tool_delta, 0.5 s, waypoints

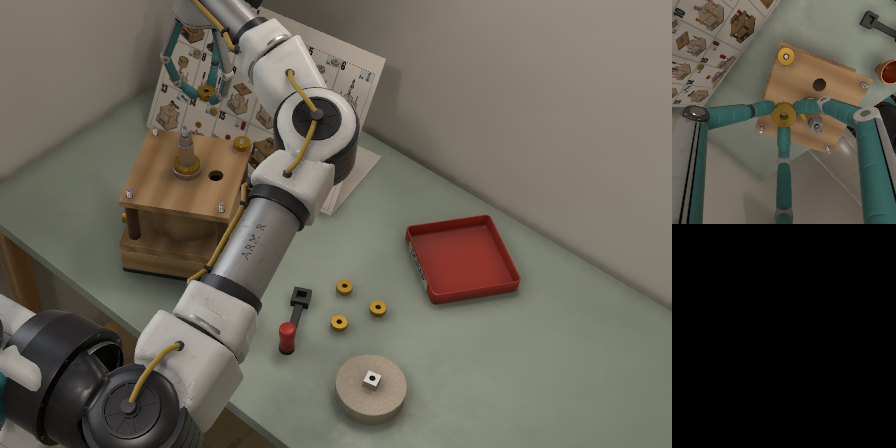R -138 980 1165, 0 100 1, -33 0 -94, 22, tips 0 -18 199, 15 9 199, -15 8 199. Camera 1272, 5 74 67, 100 -7 0

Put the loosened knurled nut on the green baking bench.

R653499559499500584485t500512496i484490494m515490494
